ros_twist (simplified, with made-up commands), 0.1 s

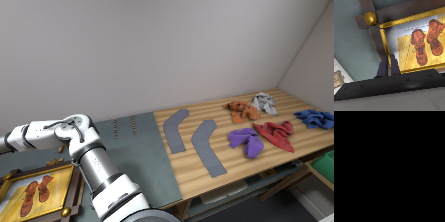R 557 511 919, -2 -2 -100, 0 -100 2, 9. Base. Camera 252 -25 1428, 74 -23 -64, -30 -96 0

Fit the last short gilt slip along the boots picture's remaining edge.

twist: {linear: {x: -0.001, y: -0.002, z: -0.020}, angular: {x: 0.02, y: -0.08, z: 0.00}}
gripper: {position: 0.000}
cmd_vel: {linear: {x: 0.000, y: 0.000}, angular: {z: 0.00}}
